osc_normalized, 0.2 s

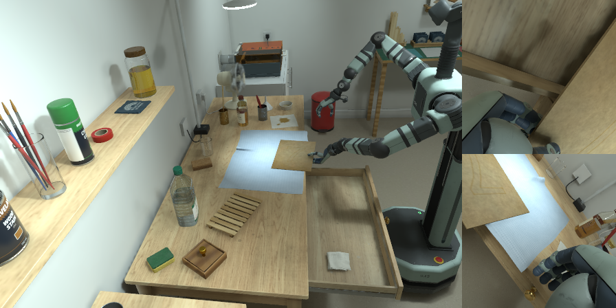R 527 -301 893, -1 -1 -100, 100 8 -1, 51, tips 12 8 104, 18 71 106, 3 71 105, -10 72 102. L 621 -20 783, 98 -21 0, 0 1 100, 12, tips 13 -28 103, 18 -52 105, 4 -54 105, -11 -53 103. Base. Camera 668 1568 1858, 20 -81 -54, -98 -17 -10

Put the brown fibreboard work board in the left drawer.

[0.000, 0.000, 0.000, 0.000, 0.000, 0.000, -0.28, 0.000, 0.000, 0.000, 0.000, 0.000, 0.000, 0.000, 0.000, 0.000, 0.000, 0.000, 0.000, 0.000, 0.000, 0.000, 0.000, 0.000, 0.000, 0.78, -0.005, 0.036, 0.013, 0.004, -0.013, 0.006, 0.000, -0.014, 0.005, 0.000, 0.000, 0.000, 0.000, 0.000, 0.000]
